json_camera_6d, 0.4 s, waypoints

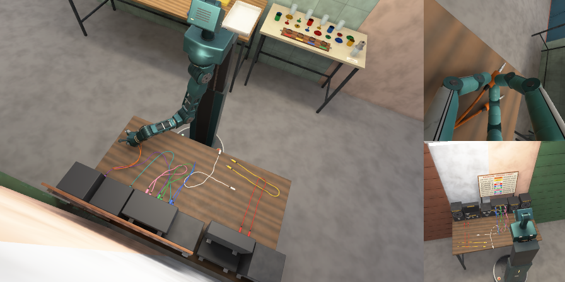R -544 -37 1457, -60 -22 77, 44 -89 9, 10, tips 0 -15 152, 8 5 150, -13 8 152. Base. Camera 1374, 11 -47 -88
{"arm": {"position": [-0.544, -0.037, 1.457], "rotation": [-0.671, -0.394, -0.628, 0.439, -0.894, 0.090], "gripper": 0.010, "thumb": [0.000, -0.015, 0.152], "index": [0.008, 0.005, 0.150], "middle": [-0.013, 0.008, 0.152]}, "base": [0.000, 0.000, 0.000]}

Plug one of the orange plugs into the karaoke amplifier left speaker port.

{"arm": {"position": [-0.537, -0.041, 1.459], "rotation": [-0.666, -0.439, -0.603, 0.495, -0.865, 0.083], "gripper": 0.000, "thumb": [0.000, -0.011, 0.150], "index": [0.009, 0.005, 0.150], "middle": [-0.009, 0.004, 0.150]}, "base": [0.000, 0.000, -0.001]}
